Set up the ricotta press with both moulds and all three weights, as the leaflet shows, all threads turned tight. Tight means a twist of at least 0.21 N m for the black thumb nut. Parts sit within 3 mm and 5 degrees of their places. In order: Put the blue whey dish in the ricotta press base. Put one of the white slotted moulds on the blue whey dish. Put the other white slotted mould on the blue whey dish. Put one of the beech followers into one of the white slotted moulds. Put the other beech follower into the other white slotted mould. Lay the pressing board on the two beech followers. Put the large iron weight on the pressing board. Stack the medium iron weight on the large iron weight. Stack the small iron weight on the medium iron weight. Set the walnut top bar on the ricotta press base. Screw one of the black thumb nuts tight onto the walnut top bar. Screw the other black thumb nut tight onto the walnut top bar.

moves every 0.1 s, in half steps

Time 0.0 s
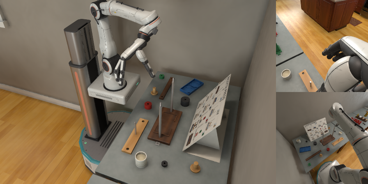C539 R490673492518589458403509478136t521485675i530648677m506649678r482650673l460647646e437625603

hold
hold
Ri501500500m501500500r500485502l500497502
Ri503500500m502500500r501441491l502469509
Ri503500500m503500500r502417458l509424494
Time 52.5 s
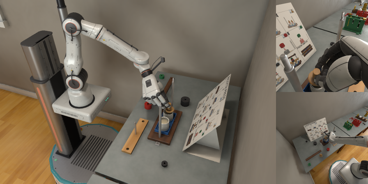C539 R530729505554584490486498401007t522549677i533585678m508571676r486561580l469559572e408625551

R498498496509500513500
R498498496509500513500t502508498i499493498
R498500496505500511500r500500499
R497498499504500507500t502509497m500499499
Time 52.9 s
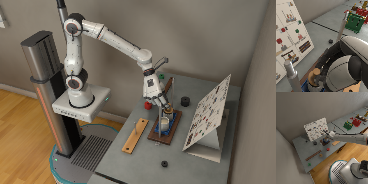C539 R529729504545589496486502401007t521549677i534585678m508571676r486561580l469559572e410625550

R497498499i499492497
R499498498501500502500t503509498i499491498m500498500r500501499
Rt503507499i499492498m500500501
Rt502506499i498493498
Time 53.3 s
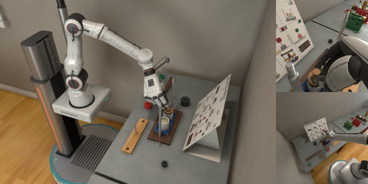C539 R529729504544590496486503401006t521549677i534584678m508570676r486561579l469559572e410626550

Rr499500500
hold
Rl500500501
hold
R497500499
hold
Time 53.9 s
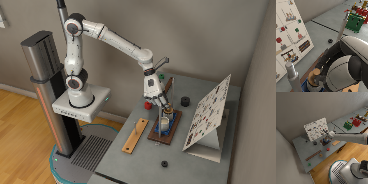C539 R529729504544590496486503401007t521549677i533584678m508570677r485561580l468559573e410626550

hold
R497498499
hold
R497502499
R497510499502500499500
R497516499
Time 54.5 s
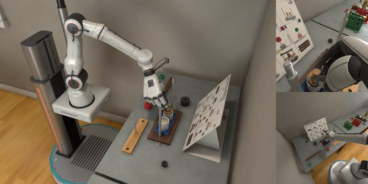C539 R529731504544590497486503401007t521549677i533584678m508570677r485561580l468559573e410626550

R499514498
R499508498
R497502499
hold
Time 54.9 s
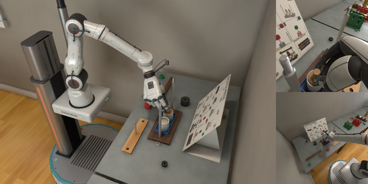C539 R529733504544590497486504401007t521549677i533584678m508570677r485561580l468559573e412626550

hold
R500498500
R500502500
R498508501
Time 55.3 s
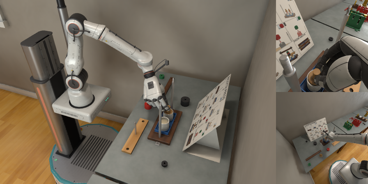C539 R529733504544590497486504401007t521549677i533584678m508570677r485561580l468559573e412626550

R498510501497500499500
R498510501
R498508501t501503499i500497499
Rt499500500i500499500
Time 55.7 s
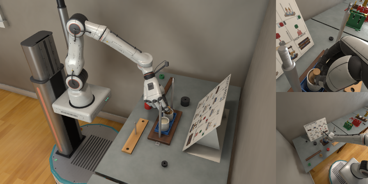C539 R529735504545589496486502401007t521549677i533584678m508570677r485561580l468559573e413626550

R497502499t500499500i500501500m500501500
Rt500498500i500502500m500502500
Rt500498500i500502500m500503500
Rt500497500i500503500m500504500
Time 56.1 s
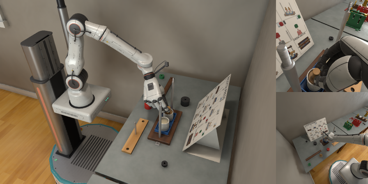C539 R529736504544589496486502401010t521547677i534586678m508571677r485561580l468559573e413626550

Rt501493500i500508500m500514501r501497504l501498503
Rt501495500i500507500m500517501r500498504l501498504
Ri500503500m500514501r500498509l501497508
Rt500500499i500498500r500499507
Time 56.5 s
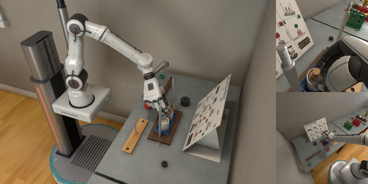C539 R529736504544589496486502401029t521541677i534594678m508589677r485559585l469557578e413626550

Rr500500505l501500504
Rm501501500r500500503l501500502
Rr500500503l501500503
hold
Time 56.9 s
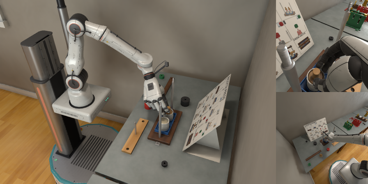C539 R529736504544589496486502401028t521541676i534591678m509591678r486558592l469556583e413626550

Rr500499502
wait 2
R496480500t500496500i500504499m500504500
R490462503498498501500
R485446514496492504500i500503500
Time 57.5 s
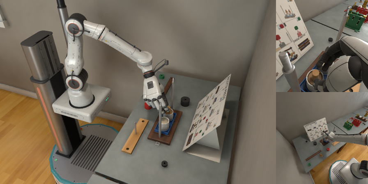C539 R529733504544589496486502401032t521539676i534593678m509593678r486557594l470556584e410626550

R481446530494484510500
R485460541490478516500
R489480550487472518500
R494494555487470518500
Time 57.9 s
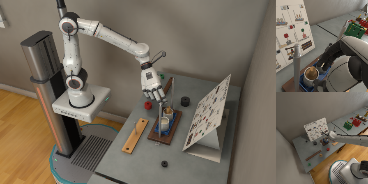C539 R525723513536593495502494400036t521538676i534595678m509595678r486557594l470556584e403624552

R491500554488472520500
R494504555488470520500
R494506555488470520500
R494506555489470519500
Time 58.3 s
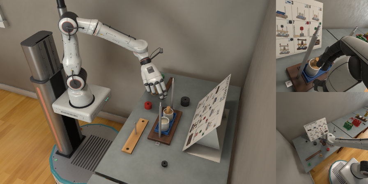C539 R523724525523597491526485404036t521537676i534595678m509595678r486557594l470556584e402624553

R494508555489470519500
R496510554488470517500
R494510555488470520500
R494510555488472520500
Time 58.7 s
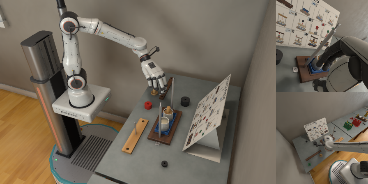C539 R521727537511598485549481415036t521537676i534595678m509595678r486557594l470556584e402624554

R496510554489472519500
R497512555489470519500
R496510554489472519500
R496510554488472520500
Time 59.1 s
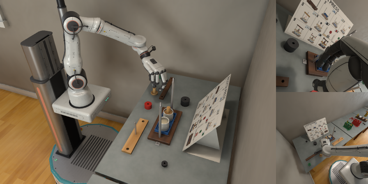C539 R520729549501597476569482430036t521537676i534595678m509595678r486557594l470556584e405625556

R497512555488472520500
R495512556488472520500
R495514556488472520500
R496514554488472517500
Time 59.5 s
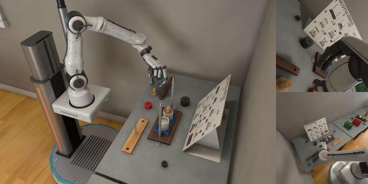C539 R518732561493593464584487448036t521537676i534595678m509595678r486557594l470556584e410626559

R494516555488472520500
R493518553488472520500
R495522552487474518500
R493530544488476515500
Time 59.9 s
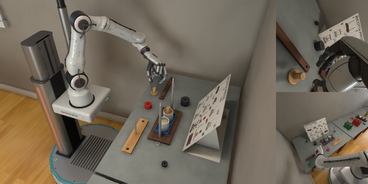C539 R517736572488587452595495468036t521537676i534595678m509595678r486557594l470556584e415627564

R494534532491482513500
R494528514497490508500
R496520500501496502500
R497510495
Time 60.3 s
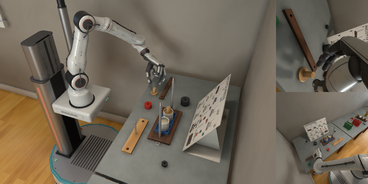C539 R516742576487583446597500477036t521537676i534595678m509595678r486557594l470556584e418629567

hold
hold
hold
hold
R497512495
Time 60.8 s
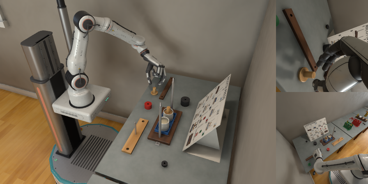C539 R516743576488584447597500477036t521537676i534595678m509595678r486557594l470556584e418629567

R497524490t500502500i500497500m500498500
R498532487t500505500i500495500m500495500
R496532488i500496500
R496528491t500500501i500499500m499500500
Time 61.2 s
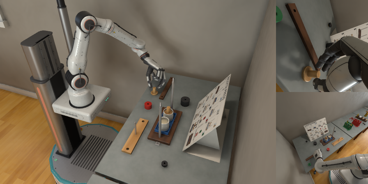C539 R516749574487584447597500477028t521541676i534591678m509591678r486557594l470556584e421630568

R496518493t500503499i500498499m500499499r500500499
R497508495t500501500i500499500m500499500r500500501
Rt500503500i500498500r501500500
Rt500506499i499497499m500497499r500500497l501500497
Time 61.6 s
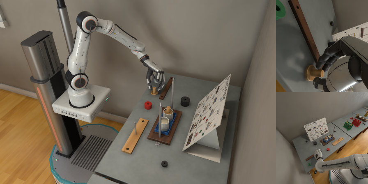C539 R516752573487584447597500477025t521543676i534589678m509590678r486557594l470556584e422630569

Rt500501500i500498500m500499500r500499500l501500500
Rt500503500i500497500m500496500r500500501l500500501
Rm500497501r500500502
Ri500496500m500496500l500500501
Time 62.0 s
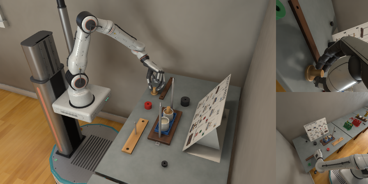C539 R516752573488584447597500477018t521546676i534586678m509586678r486557594l470556584e422630569

Rt500498500i500496500m500496500
Ri500501500m500495500
hold
Rm500499500
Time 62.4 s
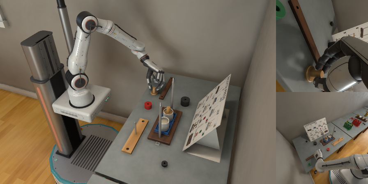C539 R516752573488584447597500477018t521544676i534586678m509582678r486557594l470556585e422630569

Rt500505499i500497499m500499499r500500499l500500499
Rt501508498i499495499r500500496l501500496
Rm500498499
Rt500506499m500497499r500500496l501501496
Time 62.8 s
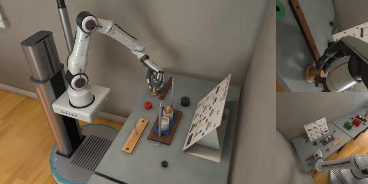C539 R516752573488584447597500477015t522547676i533584678m509582678r486557591l470556581e422630569

Rt500507499i500496499m499496498r500500496l501501496
Rt500508498i500495499m499495498r500500496
Rr500501496l500501497
R499496498t501509497i499494498m500495498r500501496l500501497
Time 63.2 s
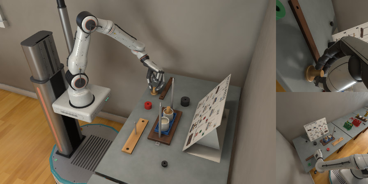C539 R516752573488584447597500477014t521547676i534583678m508581677r486557586l470557577e422630569

R499482498t501510497r500501496l500501497
R497464495r499501496l500501497
R496446475500498500500m500495498r499501497
R495440449501496502500t500511497r499502498l500501498
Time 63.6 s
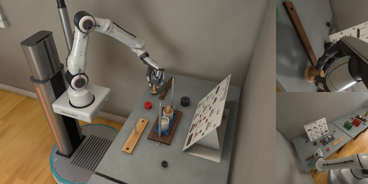C539 R516747572488584447597500478013t522547676i534583677m509581677r486558581l469558574e417628566

R494442425501496502500i499494498
R493454410501496502500t501513497i499493498m500494498r500502499l500501499
R492462403502494499500r500502499
R492466403500494500500i498493498
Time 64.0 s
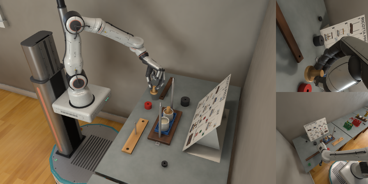C539 R515735553489585448598501482013t521547676i534583678m509581678r486560580l469560572e405625556

R491468402500494500500
R492472403500494500500
R492474399499494498500
R496476399499494498500
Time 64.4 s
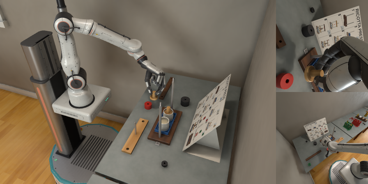C539 R513729531492585448599502487013t521547676i533583678m509581678r486561579l469560572e394624552

R500478397499494498500
R505478399
R512480400496496497500
R522486402496494497500
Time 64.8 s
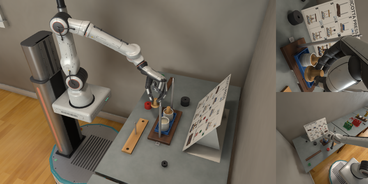C539 R515724509494585448600501491013t521547676i533583678m509581678r486561579l469560572e392624552

R532494403496494497500
R539498409
R537512430499496498500
R529522452
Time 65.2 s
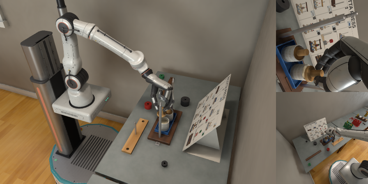C539 R522724492496585447600500493013t521547676i533583678m509581678r486561579l469560572e402624550

R515522477496498497500
R505516493
hold
R499502503
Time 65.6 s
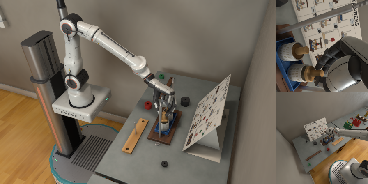C539 R525728487498584446600500495013t521547676i533583678m509581678r486561579l469560572e406625548

hold
hold
R498502501504500498500
R497504499505500497500
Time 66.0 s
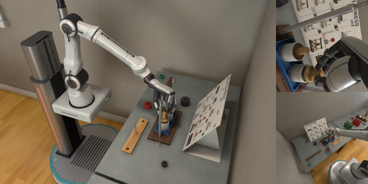C539 R525729487498584446600499495013t521547676i533583678m509581678r486561579l469560572e406625548

R496508497505500497500
R497510499505500497500
R497512499
R497510499
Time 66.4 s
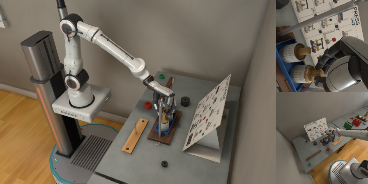C539 R525731487499586450600498495013t521547676i533583678m509581678r486561579l469560572e406625547

R498506501
hold
hold
hold
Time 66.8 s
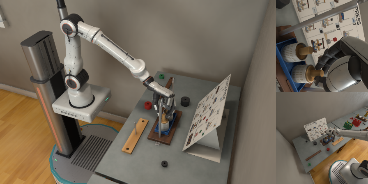C539 R525732487499586450600498495013t521547676i533583678m509581678r486561579l469560572e407625547

R499506498
R499512498498500501500
R498512501
R498508501t500509497i499494498m499495498
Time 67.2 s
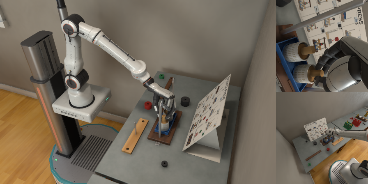C539 R525735487499586449600498495013t521547676i533583678m509581678r486561579l469560572e408625547

Rt500503499i500498499m500498499
Rt500499500i500501500m500501500
Rt500499500i500502500m500502500
Rt500499500i500502500m500502500
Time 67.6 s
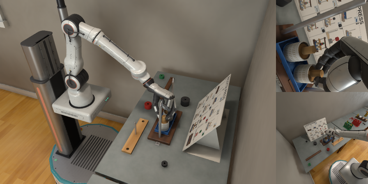C539 R525735487499586449600498495016t521546676i534585678m509582678r486561579l469560572e408625547

Rt500498500i500502500m500502500
Rt500497500i500503500m500503500
Rm500504500r500499501l500499501
Rt501500500i500502500m500505500r500500505l501498505
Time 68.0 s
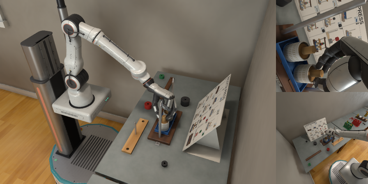C539 R525735487499586449600498495023t521543676i534588678m509587678r486560580l468559573e408625547

Rt500501500r500498505l500498504
Ri500501500r500498509l501498507
Rr500498507l500500505
Rr500499507l500501504
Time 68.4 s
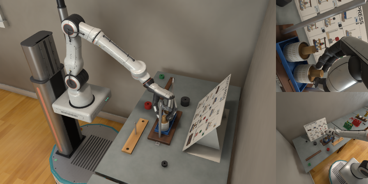C539 R525735487499586449600498495024t521544676i534589678m509589678r486558589l469557580e408625547

Rr500500503l501500502
Rr500500503l501500502
Rt500497500i500504500m500503500
R499488503t500494500i500506500m500506500r500499501l500499502
R496472506
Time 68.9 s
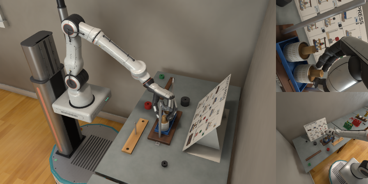C539 R525735487499586449600498495027t521542676i534591678m509591678r486558594l469557583e408625547

R493452513502500499500
R483444515504502498500t500498500i500502500m500502500l501499501
R458454510513506498500t500493500i500507500m500507500
R434480502519510497500t500487500i500513500m500512500
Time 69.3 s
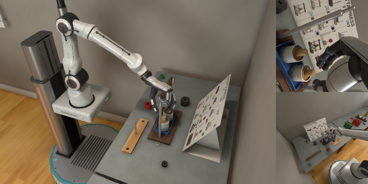C539 R521725490499588452600497493040t521536676i534597678m509597678r486557594l470556585e399624550

R422502492523512497500t500485500i500515500m500515500
R420520484525514496500
R422530474528518497500
R424536469526520498500
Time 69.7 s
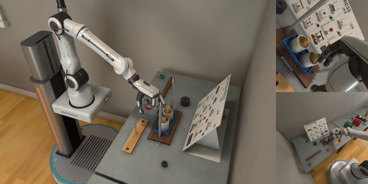C539 R506727489499594467599496484068t521522676i534612678m509612678r486557594l470555585e389624555

R433538464526520498500
R435544459526520498500
R440554456528520497500
R450560458525518496500
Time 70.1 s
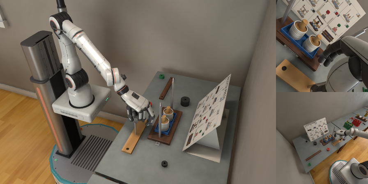C539 R490738481498599490595498467069t521521676i534612678m509612678r486557594l470555585e392624554

R464562469519514497500
R479558486512508496500
R489542496
R496524500
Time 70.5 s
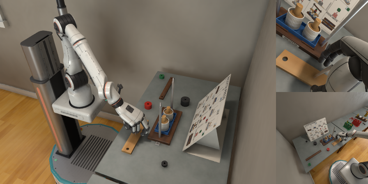C539 R485750477501600501592500461069t521521676i534612678m509612678r486557594l470555585e398624547

R500508500
R500502500
hold
hold
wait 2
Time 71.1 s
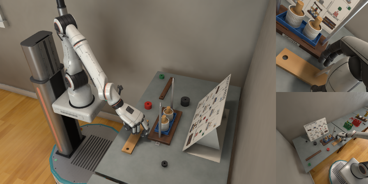C539 R485751477501600500592499461069t521521676i534612678m509612678r486557594l470555585e399624547

R501498502
hold
hold
hold
R498518501
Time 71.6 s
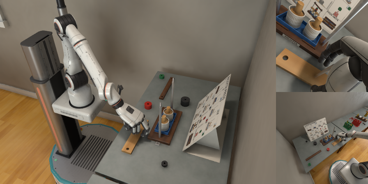C539 R485751477501600500592499461069t521521676i534612678m509612678r486557594l470555585e399624547

R498534501t500504500i500497500m500497500
R500536500i500495500m500495500
R500526500i500499500m500499500
R498512501500500500500t501510499i499496500m500496499r500501497l500500498
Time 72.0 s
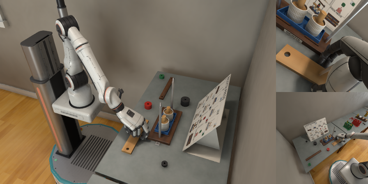C539 R485758477500600500592500461062t521525676i534609678m509609678r486557594l470555585e402625543

Rt500501500i500499500m500499500r500501500l501500500
Rt500505500i500496500m500496500r500501498l500500498
Rt501511499i500493500m500493499r500500496l500501497
Rt502522496i499488498m500488497l501500496
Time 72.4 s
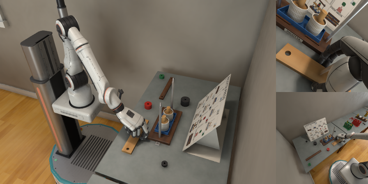C539 R485758477501600500592500461056t521529676i534606678m509606678r486558592l470556583e402625543

Rt502523495i499488498m499488497r500500496l501501496
Rt501524495i499486498m499486497r500500496l501501497
R500500500r499501496l501501497
Rr499501496l500501497
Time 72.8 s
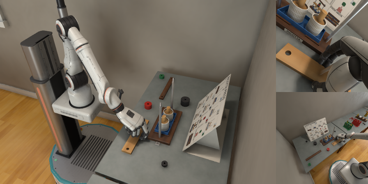C539 R485758477501600500592500461050t522532676i534603678m509603678r486558586l470557578e402625543

Rt501524494r500501496l500501497
R500494500
R500484500r500501497l500501497
R501462502
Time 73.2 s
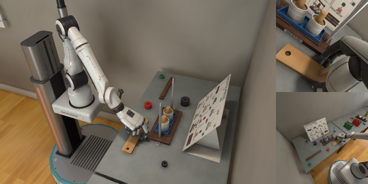C539 R485757477500600500592500461050t521532676i534603678m509603678r486558582l470558574e402625543

R503436505r499502498l500501498
R508418512501498497500
R516406519500496496500
R522404525
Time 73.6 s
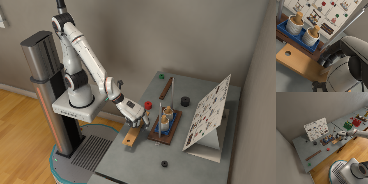C539 R487741480503600500593498462050t521532676i534603678m509603678r486560580l469559572e394624553

R525406528501496497500
R530406525
R535406525
R538408526502498499500
